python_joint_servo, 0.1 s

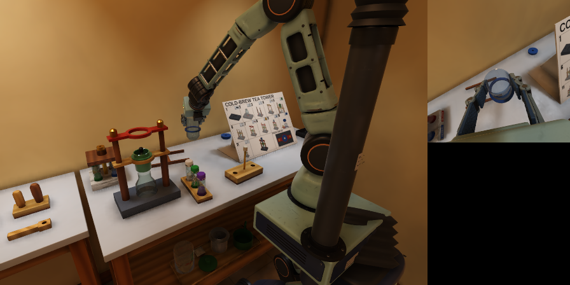R joints -30 16 -11 120 95 -27 114, 603 65 951, 72 -26 -64, -34 -94 1, 58. Torso joints 245. Base. Camera -260 537 1278, 76 -51 -40, -56 -83 -1
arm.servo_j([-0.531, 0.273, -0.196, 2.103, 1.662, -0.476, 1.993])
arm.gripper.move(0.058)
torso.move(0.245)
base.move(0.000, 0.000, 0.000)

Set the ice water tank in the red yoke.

arm.servo_j([-0.555, 0.185, -0.142, 2.105, 1.778, -0.484, 1.822])
arm.gripper.move(0.051)
